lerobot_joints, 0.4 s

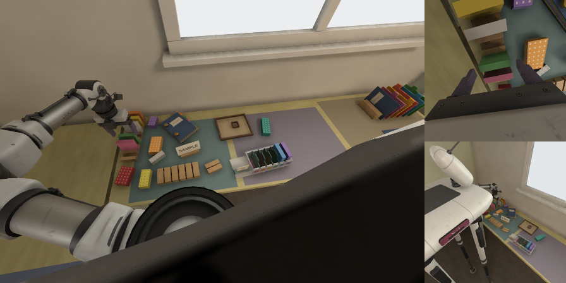R joints -64 100 104 89 -101 -77 -7, 762 199 99, -1 -1 -100, -26 -96 1, 88. Torso joints 634. Base. Head -20 56. Camera 236 -25 648, 52 -19 -83, -35 -94 0
{"j1.pos": -63.8, "j2.pos": 99.6, "j3.pos": 104.1, "j4.pos": 89.1, "j5.pos": -100.8, "j6.pos": -76.9, "j7.pos": -7.3, "grip.pos": 80, "t1.pos": 634.3, "forward.pos": 0.0, "left.pos": 0.0, "turn_left.pos": 0.0, "pan.pos": -20.3, "tilt.pos": 56.2}

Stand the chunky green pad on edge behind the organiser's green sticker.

{"j1.pos": -63.1, "j2.pos": 98.4, "j3.pos": 106.6, "j4.pos": 88.7, "j5.pos": -99.8, "j6.pos": -74.4, "j7.pos": -7.6, "grip.pos": 81, "t1.pos": 634.1, "forward.pos": 0.0, "left.pos": 0.0, "turn_left.pos": 0.0, "pan.pos": -20.3, "tilt.pos": 56.2}
